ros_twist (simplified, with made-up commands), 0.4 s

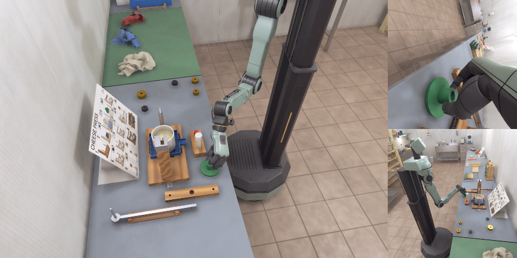R 368 498 894, 50 18 -85, -35 94 0, 19, tips 20 29 149, 20 82 150, 8 53 89, -13 48 79. Base. Camera 436 1217 1969, 1 -66 -75, -100 2 -3

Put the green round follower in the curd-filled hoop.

twist: {linear: {x: 0.000, y: 0.000, z: 0.027}, angular: {x: 0.00, y: 0.00, z: 0.00}}
gripper: {position: 0.002}
thumb: {thumb_x: 0.004, thumb_y: 0.035, thumb_z: -0.012}
index: {index_x: 0.005, index_y: -0.035, index_z: -0.014}
middle: {middle_x: 0.000, middle_y: -0.002, middle_z: -0.011}
ring: {ring_x: 0.000, ring_y: 0.000, ring_z: -0.010}
cmd_vel: {linear: {x: 0.000, y: 0.000}, angular: {z: 0.000}}
